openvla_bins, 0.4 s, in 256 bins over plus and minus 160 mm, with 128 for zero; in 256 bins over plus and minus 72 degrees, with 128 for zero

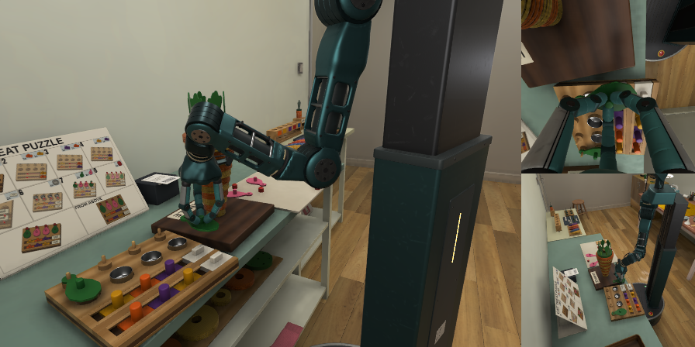R -139 101 760, -3 95 31, 35 30 -88, 8, tips 0 -10 152, 11 6 152, -13 7 152. Base. Camera 1185, -3 -95 -30

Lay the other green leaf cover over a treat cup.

80 135 133 127 137 124 0 128 128 128 128 128 128 128 128 128 128 128 128
